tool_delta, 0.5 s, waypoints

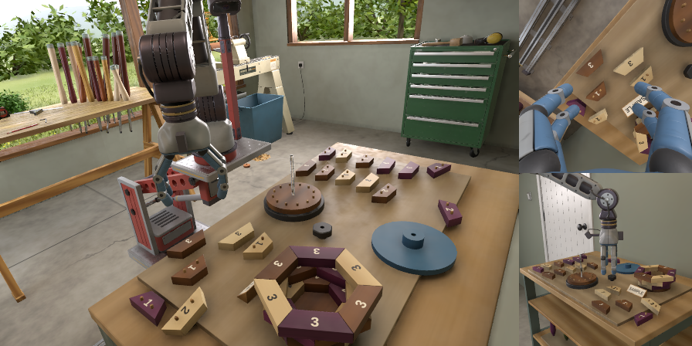R -152 298 563, 0 100 1, 99 0 12, 89, tips 18 -55 147, 18 50 147, -18 50 147, -18 -50 147. Base. Camera 472, -4 43 90, 100 8 0

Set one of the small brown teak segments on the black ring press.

R448479588500500589471t500516500i500486500m500486500r500514500 B500500500
